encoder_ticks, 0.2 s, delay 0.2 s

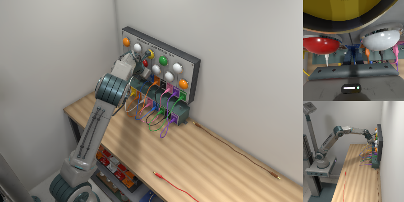R joints -1 36 37 83 -54 45 58, 700 242 166, 57 1 -82, 2 -100 0, 12. Torso joints 453. Base. Camera -46 -487 960, 54 50 -68, 69 -72 1
2035,2457,2470,2990,1435,2561,2707,12,453,0,0,2048

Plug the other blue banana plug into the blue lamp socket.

2034,2457,2470,2990,1436,2564,2707,27,453,0,0,2048
